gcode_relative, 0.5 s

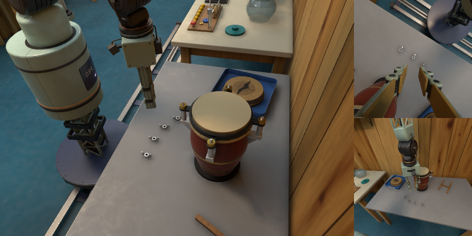R 470 -245 906, 1 1 -100, -23 97 0, 36. Base. Camera 678 -871 1470, -13 68 -72, 99 13 -7

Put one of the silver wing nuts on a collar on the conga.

G91 G1 X-12.2 Y-1.0 Z-112.4 A0.0 B0.2 C-13.2 S35.8
